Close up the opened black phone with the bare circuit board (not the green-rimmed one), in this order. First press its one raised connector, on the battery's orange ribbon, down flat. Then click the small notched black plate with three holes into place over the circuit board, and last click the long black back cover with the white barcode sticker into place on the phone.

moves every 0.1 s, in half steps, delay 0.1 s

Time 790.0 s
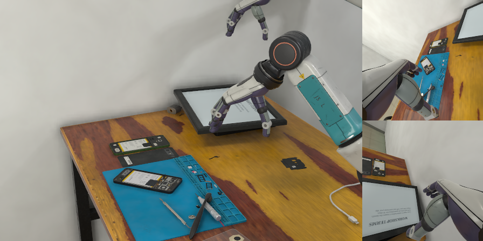C523 R545604663500600500408500540093t515490622i521603619m504605623r487605619l472601598e616571720 L530625538500600500592500460093t515510622i521397619m504395623r487394619l472398598e602636504

hold
Lt507496501i500497499m500499500
Lt534477501i501491496m500490498r500496499
Lt556447489i503477487m500481494r498486493l497496497
Lt550423469i505471480m500466482r497476485l494491493
Lt513415455i504475479m500470481r496471477l491485487
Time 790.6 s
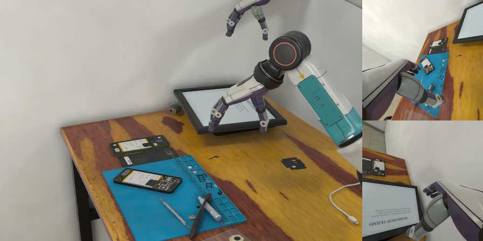C523 R545604663500600500408500540093t515490622i521603619m504605623r487605619l472601598e616571720 L530625538500600500592500460080t563475619i523380611m504380619r486385615l470396597e602636504

Lt486437463r497479481l492486485
Lt479467480i501497497m501491492r498494494l496495494
Lt488490495i499505505r499499499l498498497
Lt494506506i493526521m500517513r500506506l499502502
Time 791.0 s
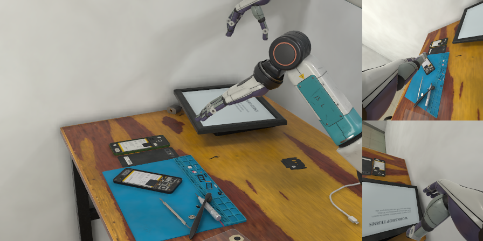C523 R545604663500600500408500540093t515490622i521603619m504605623r487605619l472601598e616571720 L530625538500600500592500460026t561399575i526362595m504354601r483362597l462382584e602636504

Lt492521512i491556527m499565522r502545522l501516513
Lt483534511i493573518m500595501r506588507l510557517
Lt472542500i498556505m502584471r508592475l516576495
Lt473535494r506557464l515563475
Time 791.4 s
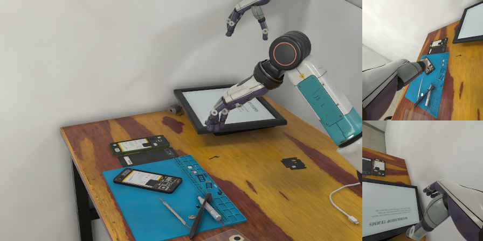C523 R545604663500600500408500540093t515490622i521603619m504605623r487605619l472601598e616571720 L530625538500600500592500460000t546424588i516428623m502435616r487431616l467421603e602636504

Lt483522494i500510498l513529471
Lt492509498i500504499m500504492r501505492l507508484
Lt496503497r500503493l503502494
L499500502t497502498i500503499l501500497
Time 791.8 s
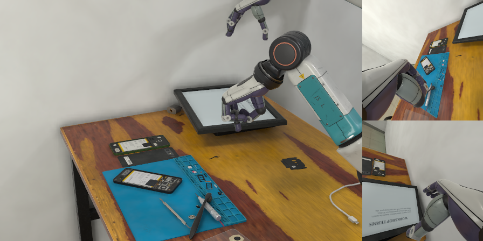C523 R545604663500600500408500540093t515490622i521603619m504605623r487605619l472601598e616571720 L530625538500600500592500460000t524453582i517446621m506463588r491468583l480468573e602636504

L490502508502502501500i500503499l500500499
L476506516503504502500i501503499r500500499
L463512527506506506500
L449520537508508507500i500501500
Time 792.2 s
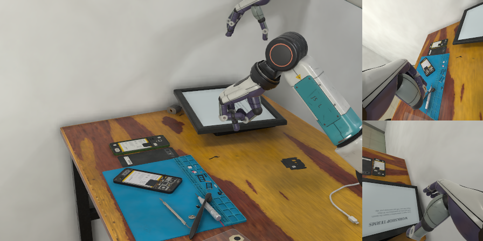C523 R545604663500600500408500540093t515490622i521603619m504605623r487605619l472601598e615571720 L526626541499600502591502458000t522455580i518450619m506463586r491469578l480468571e601635504

L438526544509510508500i500501500
L431532549510510511500
L428538550512508512500e479492508
R502498501 L426544549511508513500e482490506
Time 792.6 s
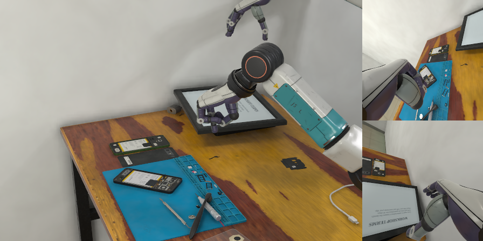C523 R545604663500600500408500540093t515490622i521603619m504605623r487605619l472601598e615571720 L512633551493599509587510452000t522455580i518450619m506463586r491469578l480468571e596633506

L428550545510506515500e481494508
L432552539508504514500e481494508
L438552530506502513500e484494507
L447548522503500514500e487494506
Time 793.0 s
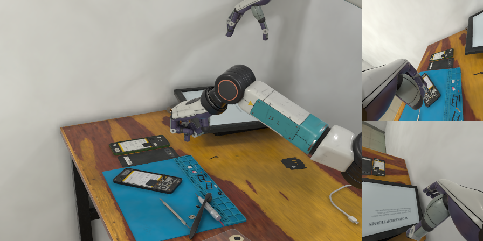C523 R545604663500600500408500540093t515490622i521603619m504605623r487605619l472601598e616571720 L496644560485598515584520449000t522455580i518450619m506463586r491469578l480468571e591630507

L457546514503498514500e491494504
L464540506502498513500e495494501
L473530502501500510500e495494501
L483520501500500507500e497496501
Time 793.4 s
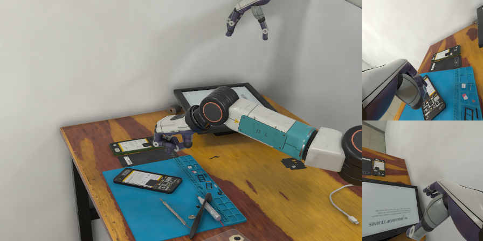C523 R545604663500600500408500540093t515490622i521603619m504605623r487605619l472601598e616571720 L486653563477596516582528450000t522455580i518450619m506463586r491469578l480468571e589629508

L493508500
hold
L500500500
hold
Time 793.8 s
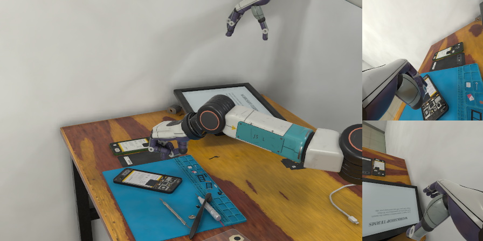C523 R545604663500600500408500540093t515490622i521603619m504605623r487605619l472601598e616571720 L485655563475595516581530450000t522455580i518450619m506463586r491469578l480468571e589629508

hold
L502510501503500507500
L499522502507500511500
L499530502510500515500
L499532502510500515500
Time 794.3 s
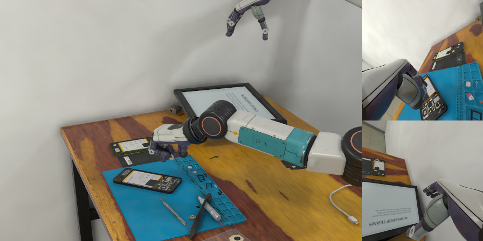C523 R545604663500600500408500540093t515490622i521603619m504605623r487605619l472601598e616571720 L484658563469593519579536451000t522455580i518450619m506463586r491469578l480468571e592632508

L500532500505500510500
L500528500501500505500
L501518498501500503500
L503512499
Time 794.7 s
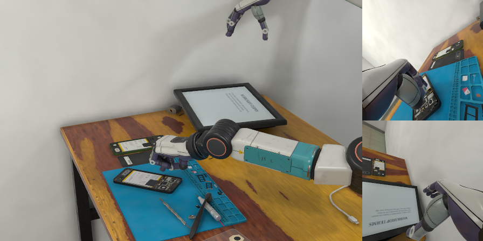C523 R545604663500600500408500540093t515490622i521603619m504605623r487605619l472601598e616571720 L484665563463590522577543452000t522455580i518450619m506463586r491469578l480468571e594636508

L504508498
L507506497
L507504497
L507506497
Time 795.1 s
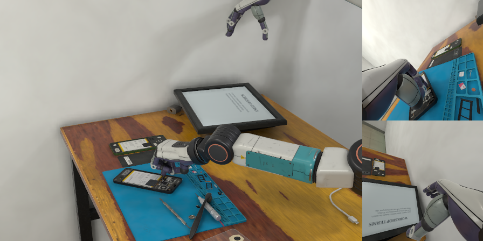C523 R545604663500600500408500540093t515490622i521603619m504605623r487605619l472601598e616571720 L485667563463590523577543453000t522455580i518450619m506463586r491469578l480468571e595636508

L505506499
L503506499
L503508499
L503508499
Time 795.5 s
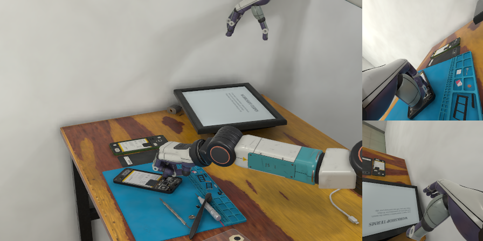C523 R545603663500600500408500540093t515490622i521603619m504605623r487605619l472601598e616571720 L485668563463590523577544453000t522455580i518450619m506463586r491469578l480468571e596637508

hold
L500506500
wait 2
L500484500496500495500
L500462504495500490500i500502499
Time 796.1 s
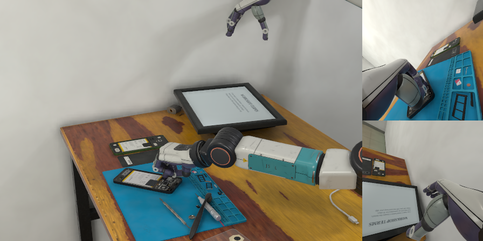C523 R545604663500600500408500540093t515490622i521603619m504605623r487605619l472601598e616571720 L486668563463590522577543453000t522455580i518450620m506463586r491469578l480468571e595636508

L498450511491500483500
L496450514487500478500i500499500
L495456516486500477500i500500501
L496466514486500480500i500501500
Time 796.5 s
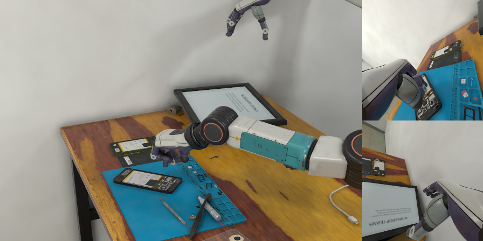C523 R545603663500600500408500540093t515490622i521603619m504605623r487605619l472601598e616571720 L485658565476596515582528450000t522455580i518451619m506463586r491469578l480468571e587630510

L499480509493500489500i500501500
L501492503498500496500i500499500
hold
hold
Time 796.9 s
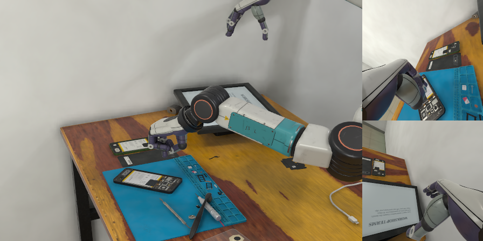C523 R545604663500600500408500540093t515490622i521603619m504605623r487605619l472601598e616571720 L485655566483598510583519449000t522455580i518450619m506463586r491469578l480468571e584629512

hold
Lt499500504i499492502
Lt497510526i497476504
Lt495534540i498458501l501500500
Lt494551534i499460498
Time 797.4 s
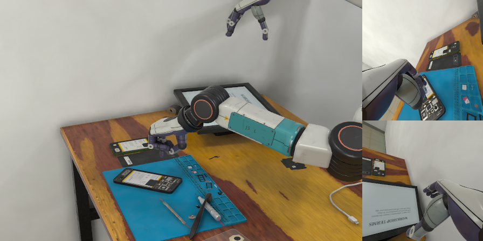C523 R545604663500600500408500540093t515490622i521603619m504605623r487605619l472601598e616571720 L485655566483598510583520448000t520459597i516434623m506463586r491469578l480468571e584629512

Lt497542516l502500500
Li500486496
Lt499510499
Lt499505499
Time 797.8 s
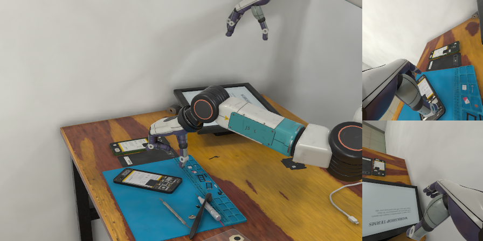C523 R545604663500600500408500540093t515490622i521603619m504605623r487605619l472601598e616571720 L485655566483598510583520448060t516506623i515399619m506463587r491469578l481468571e584629512

L498500503t500500499i500502501
L485502517500500496500t500495500i500506502
L470504534502502489500t500492500i500509503
R500500500 L456510550501502487500t500490500i500510502
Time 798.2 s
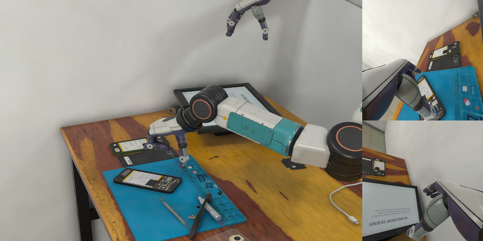C523 R545603663500600500408500540093t515490622i521603619m504605623r487605619l472601598e616571720 L483655569486598511584518448058t515505622i515401620m506463587r491469578l481468571e580631517

L447514561500502484500t500491498i500510497
L441518567501504482500t500489491i500510491
L441520567501504482500t500489487i500510486
L449520561500502484500t501491488i501509487
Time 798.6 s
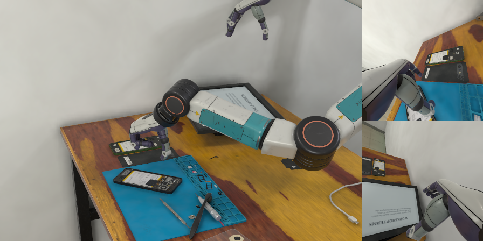C523 R545604663500600500408500540093t515490622i521603619m504605623r487605619l472601598e616571720 L471659582500599512584507446037t515491617i515415615m506463587r491469578l481468571e564631539

L457520551500502488500i501504493
L466516538498502492500t500498498i500500499
L475512527499500495500t500493498i501506498m500501499r500500498l501500498
L487506513499500497500t500498499i500501499m501500500r500500499l501499500
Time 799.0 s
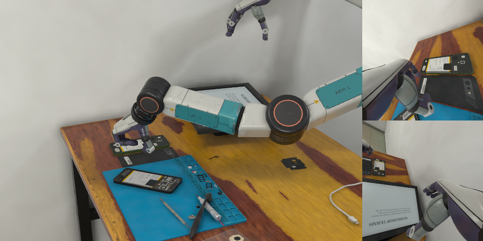C523 R545604663500600500408500540093t515490622i521603619m504605623r487605619l472601598e616571720 L463663593510599512583499444027t516484607i516421606m506463586r491469578l481468571e556624556

Lt500496499i500503499l501499500
Lt500501500i499498500m500500501r500500501
Li500499500
L500500500t500501500
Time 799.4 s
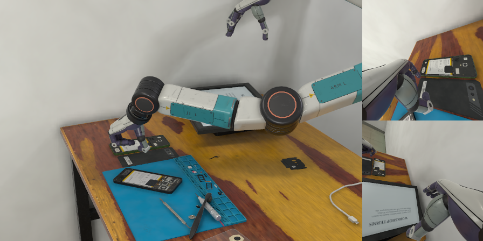C523 R545604663500600500408500540093t515490622i521603619m504605623r487605619l472601598e616571720 L462664594510599512583498444023t516481606i516423605m506464587r491469578l482468570e555624557

hold
L502502501
L504514500
L505528499
L505532499
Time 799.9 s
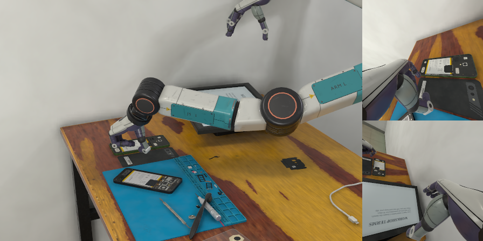C523 R545604663500600500408500540093t515490622i521603619m504605623r487605619l472601598e616571720 L463667594510599512583498445023t516482606i516422605m506464587r491469578l482468570e556626557

L504530500
L502522501
L502514501
L514506504
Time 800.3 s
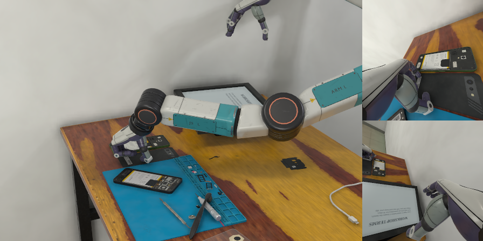C523 R545604663500600500408500540093t515490622i521603619m504605623r487605619l472601598e616571720 L463672594510599512583498444023t516482606i516422605m506464587r491469578l482468570e557628558

L531506511
L545506515t501501500
L554506519
L559506522
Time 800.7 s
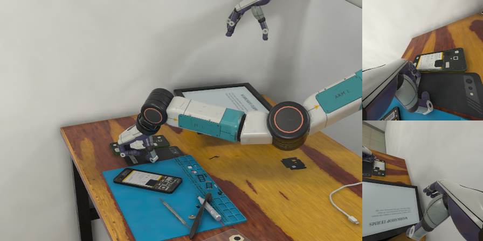C523 R545604663500600500408500540093t515490622i521603619m504605623r487605619l472601598e616571720 L470672596510599511583498445022t516481606i516422605m506464587r491469578l482468570e562635549

L563506524
L563506524501500498500t502502501
L558506521e524516463
L550506518
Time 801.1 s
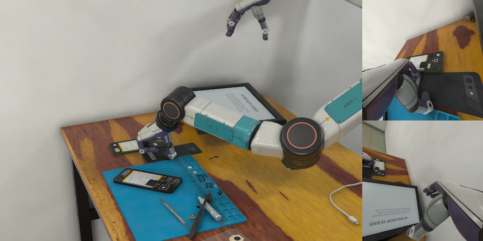C523 R545604663500600500408500540093t515490622i521603619m504605623r487605619l472601598e616571720 L482672601509599512583499445022t516481606i516422605m506464587r491469578l482468570e568640541

L544506517t501503501
L535506512
L525504508
L514498504
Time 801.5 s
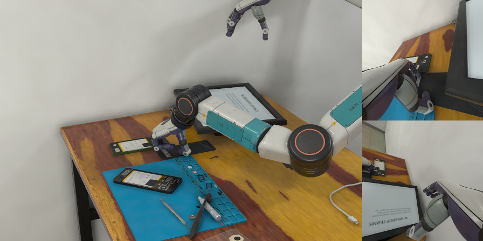C523 R545603663500600500408500540093t515490622i521603619m504605623r487605619l472601598e616571720 L490672604510599512583498445023t517481606i516422605m506464587r491469578l482468570e570641538

L506488501
L503476499t500502500
L500470500t499502500i500498501
L503478502500508500500t498505504i499494506
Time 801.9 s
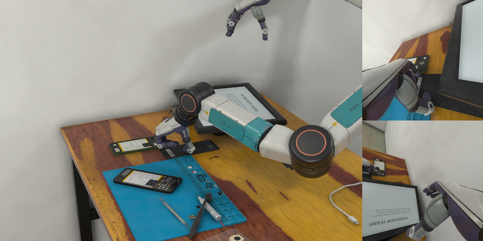C523 R545604663500600500408500540093t515490622i521603619m504605623r487605619l472601598e616571720 L492669605510599512583498445025t517484607i516422605m506464587r491469578l482468570e570640537

L508488502501516498500t498508509i499491511
L511494502503524499500t498507509i499495510
L514492504503530499500i499496506
L515492507501532498500
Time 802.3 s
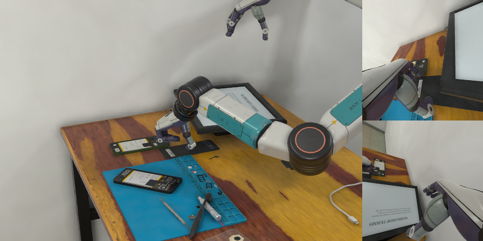C523 R545604663500600500408500540093t515490622i521603619m504605623r487605619l472601598e616571720 L493667605512599511575499433038t515492616i515414616m506464587r491469578l482468570e569639537

L515494507501532498500t500501501
L516496505503534499500
L516496505503534499500
L515496507501532498500
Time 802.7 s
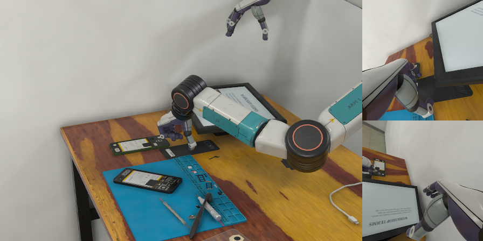C523 R545604663500600500408500540093t515490622i521603619m504605623r487605619l472601598e616571720 L497666606515598509555499417040t515493617i515412618m506464587r491469578l482468570e567638539

L515498507501528498500
L511500504501524498500
L508498502501518498500
L504498500501510498500
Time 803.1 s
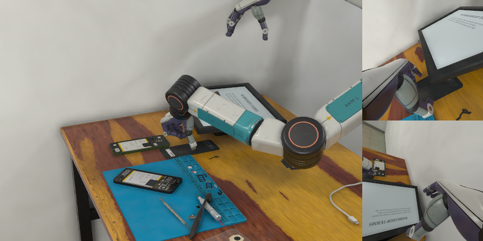C523 R545604663500600500408500540093t515490622i521603619m504605623r487605619l472601598e616571720 L499665608518598506537499407040t515493617i515412618m506464587r491469578l482468570e565637542

hold
hold
hold
L505508503
L508516502498498499500
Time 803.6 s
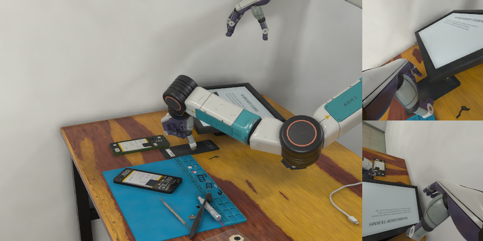C523 R545604663500600500408500540093t515490622i521603619m504605623r487605619l472601598e616571720 L500665608519598506535500406040t515493617i515412618m506464587r491469578l482468570e565637543

L508518502
L506514501500498500500
L504514500
L503514499
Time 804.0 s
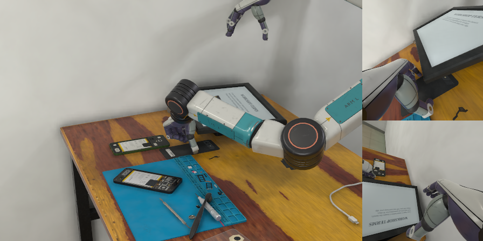C523 R545604663500600500408500540093t515490622i521603619m504605623r487605619l472601598e616571720 L501669608519598506536499407040t515493617i515412618m506464587r491469578l482468570e567639542

L502514501
L502516501500500500500t500498498i500502498
L502518501t500494492i500505493
hold
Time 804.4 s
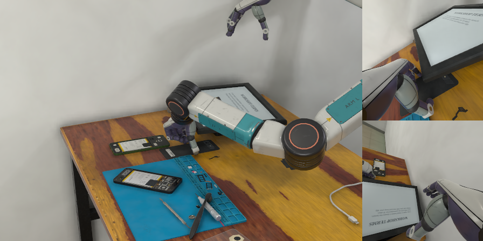C523 R546604663500600500408500540093t515490622i521603619m504605623r487605619l472601598e616571720 L501670608519598505536498407039t516492615i515413616m506464587r491469578l482468570e567639542

Lt500494493i501506493
Lt499499500i501505498
L501502498t499497501i501508502m500500498r500501498l501500499
Lt499495501i501510502m500502496r500501496l501501496
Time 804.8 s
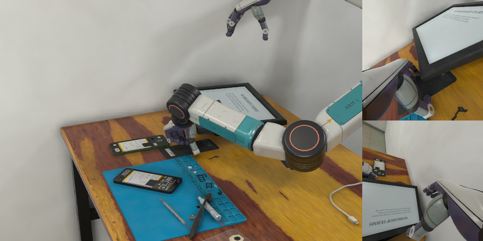C523 R545604663500600500408500540093t515490622i521603619m504605623r487605619l472601598e616571720 L501671608519598506536499407034t516488609i515413610m506464587r491469578l482468570e567639542

Lm500502496
Lt500494499i501509499m500502496r500501496l502501496
Lm500502496r500501496l502500496
Lm501501496r500501496l501500496
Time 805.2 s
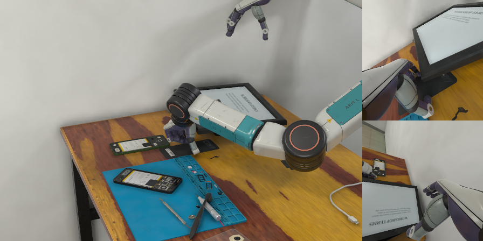C523 R545604663500600500408500540093t515490622i521603619m504605623r487605619l472601598e616571720 L501671608519598506536499407033t516488611i515414612m506466582r491470574l483469565e567639542

Lm501501496r500501496l501501496
L501500498m500501496r500501496l500500497
L501494498m500501496r500501496
L500488500
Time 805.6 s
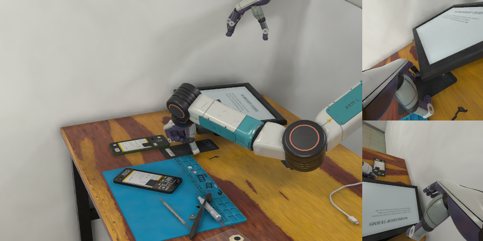C523 R545604663500600500408500540093t515490622i521603619m504605623r487605619l472601598e616571720 L501671608519598506536499407032t516488611i515414612m507468577r492471570l483469560e567639542

L500482500m500500497r500500497l501500499
L502480501
L503480499
L500482500
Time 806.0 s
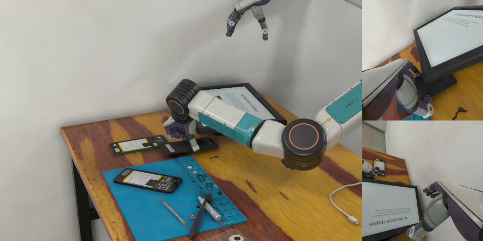C523 R545604663500600500408500540093t515490622i521603619m504605623r487605619l472601598e616571720 L501667608519598506536499407032t516488611i515414612m507468573r492471567l483469559e566638542

L500484500r500499498
hold
hold
hold
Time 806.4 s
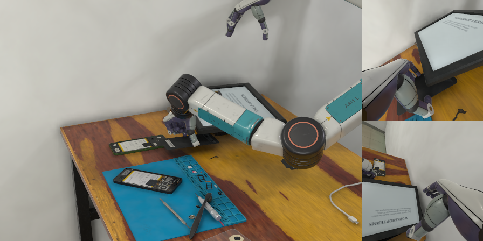C523 R545604663500600500408500540093t515490622i521603619m504605623r487605619l472601598e616571720 L501665608519598506536499407032t516488611i515414612m507468573r492471567l484469558e566637542

L501498475
L504496451
L510496429
L520498416
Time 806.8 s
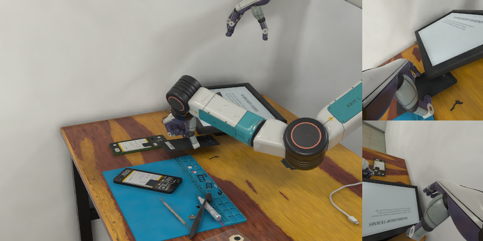C523 R545604663500600500408500540093t515490622i521603619m504605623r487605619l472601598e616571720 L502665601519598506536499407032t516488611i515414612m507468573r492471567l484469558e569636535

L533496415500502500500
L545496422500506500500
L556498442500518500500
L563502461499528497500
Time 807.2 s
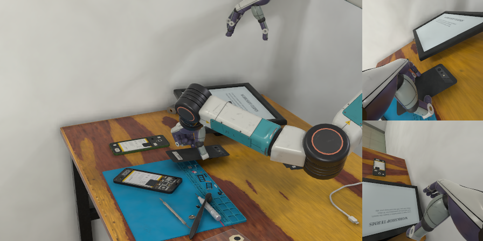C523 R545604663500600500408500540093t515490622i521603619m504605623r487605619l472601598e616571720 L510664583518598506533499406032t516488611i515414612m507468573r492471567l484469558e578634521

L569502471499534497500e528482461
L572502473501536498500
L572502473501534498500
L568504476499534497500
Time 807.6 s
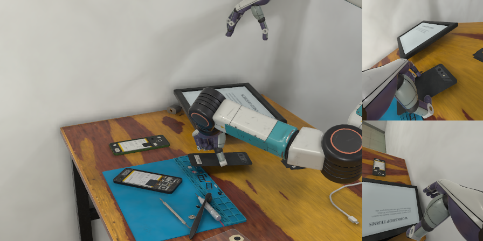C523 R545603663500600500408500540093t515490622i521603619m504605623r487605619l472601598e616571720 L525665576519598501508499400032t516488611i515415612m507468573r492471567l484469558e585630512

L560508478498530499500
L551512482500522500500
L536520487501514498500
L521526492
